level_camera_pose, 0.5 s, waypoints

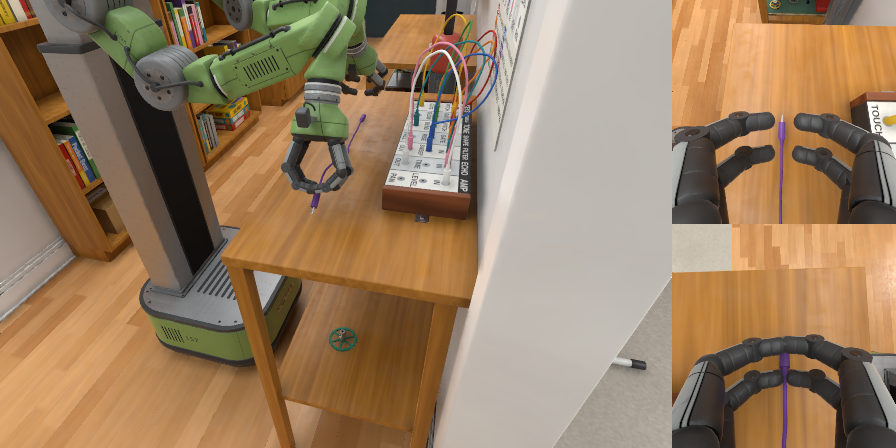R -52 367 557, -12 90 -42, -96 0 28, 0, tips 18 -4 131, 18 5 131, -18 9 131, -18 -9 131. L 53 333 979, 16 80 58, 96 0 -28, 16, tips 18 16 130, 18 -16 131, -18 -16 131, -18 16 131. Base. Camera 1183, -3 61 79, 100 4 0
R487592389488590458404500528000t500500500i500500500m500500500r500500500 L513583495516580558596500472016t500500500i500500500m500500500r500500500 B500500500

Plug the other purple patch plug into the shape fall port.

R487591390490594467404499527000t500519484i500471473m500473478r500527477 L513584494523554581596500473017t500501501m500500499
